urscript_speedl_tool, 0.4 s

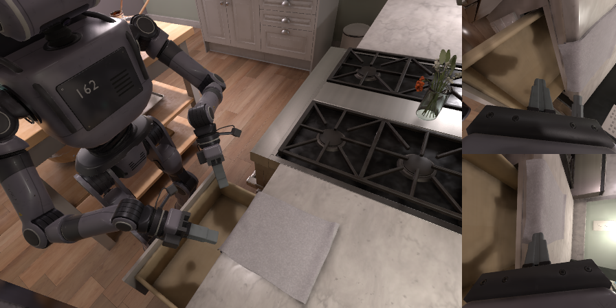R -124 605 268, 88 47 -11, 46 -88 -6, 0. L -105 626 445, 20 79 -57, 21 -61 -77, 0. Camera 1537, -10 74 66, 99 13 0

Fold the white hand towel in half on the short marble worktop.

speedl(in_tool([0.000, 0.000, 0.000, 0.00, 0.00, 0.00]), a=5) # right
rq_move(255) # right
speedl(in_tool([-0.060, -0.117, 0.070, 0.56, -0.20, 0.31]), a=5) # left
rq_move(255) # left
